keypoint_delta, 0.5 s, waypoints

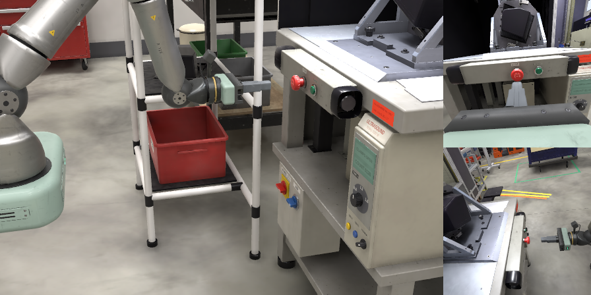R 106 419 1313, 98 0 22, 22 0 -98, 0. Camera 1267, 0 41 91, 100 1 0

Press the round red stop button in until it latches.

R557500512498499502499499502
